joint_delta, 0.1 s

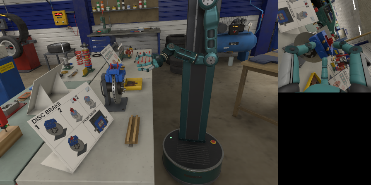R joints 97 -15 124 55 -75 10, 181 -401 316, 30 -95 -12, -79 -32 53, 58, tips 0 -37 152, 32 18 152, -32 19 153. Torso joints 792. Base. Camera 1235 -139 656, -86 -22 -45, -22 97 -6

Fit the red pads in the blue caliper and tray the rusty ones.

done
